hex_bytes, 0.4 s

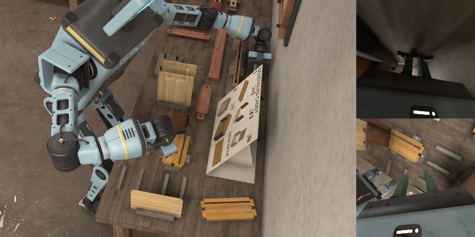R 44 1211 1015, 8 92 39, 46 32 -83, 40. L 490 1374 1632, -10 68 -72, 98 -8 -20, 14. Base. Camera 1391, 5 72 69, 100 -7 0

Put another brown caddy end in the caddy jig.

604A2B6D563E700B0DA20800800800800800800FFF800800800
